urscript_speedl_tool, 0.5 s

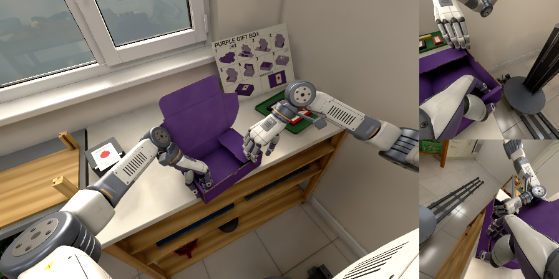R 125 506 396, -5 100 -3, -90 -6 -43, 40, tips 15 20 125, 21 74 126, 4 74 122, -12 75 122, -27 77 109. L -80 564 301, 6 86 -51, -95 -11 -30, 3, tips 18 -39 123, 21 -59 125, 4 -56 123, -12 -54 119, -27 -56 109. Base. Camera 1440, -7 72 69, 100 9 0

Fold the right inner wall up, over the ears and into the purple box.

speedl(in_tool([-0.004, 0.001, 0.069, 0.08, 0.26, -0.03]), a=5) # right
rq_move(176) # right
set_thumb([0.001, 0.015, -0.001]) # right
set_index([0.000, -0.016, 0.000]) # right
set_middle([0.000, -0.007, 0.001]) # right
set_ring([0.000, -0.018, -0.001]) # right
set_little([0.000, -0.014, 0.000]) # right
speedl(in_tool([0.000, 0.000, 0.000, 0.00, 0.00, 0.00]), a=5) # left
rq_move(255) # left
set_thumb([0.000, 0.000, 0.000]) # left
set_index([0.000, 0.000, 0.000]) # left
set_middle([0.000, 0.000, 0.000]) # left
set_ring([0.000, 0.000, 0.000]) # left
set_little([0.000, 0.000, 0.000]) # left
set_base([0.000, 0.000, 0.000])
